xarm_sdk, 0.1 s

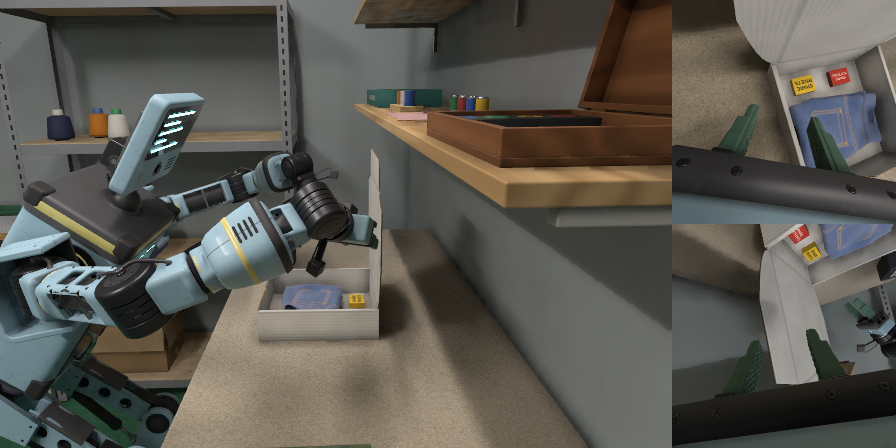R 706 -229 267, 36 78 -50, -90 43 1, 51. L 651 160 177, 45 -35 -82, -48 -87 11, 57. Base. Camera 650 -1147 561, 1 96 -27, 100 -2 -1
right.set_servo_cartesian([706.2, -229.4, 267.4, 178.7, 59.8, -116.5])
right.set_gripper_position(391)
left.set_servo_cartesian([651.2, 160.3, 176.7, 172.0, -34.0, -24.3])
left.set_gripper_position(438)
base.move(0.0, 0.0, 0.0)

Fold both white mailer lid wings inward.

right.set_servo_cartesian([706.0, -229.4, 267.7, 178.7, 59.8, -116.5])
left.set_servo_cartesian([650.1, 185.5, 198.1, 171.0, -38.9, -30.7])
left.set_gripper_position(430)
base.move(0.0, 0.1, 0.0)
